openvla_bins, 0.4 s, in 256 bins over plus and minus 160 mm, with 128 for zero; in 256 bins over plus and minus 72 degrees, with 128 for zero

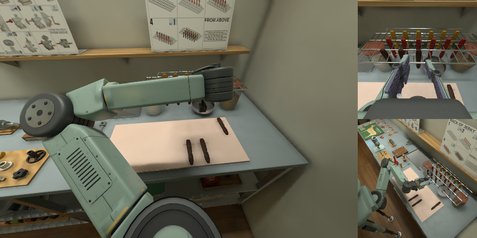R 63 -137 507, -10 -25 96, 99 -8 8, 38. Base. Head -6 43. Camera 476, 0 -73 -68

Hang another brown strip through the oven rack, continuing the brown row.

125 170 109 91 131 126 80 128 128 128 128 128
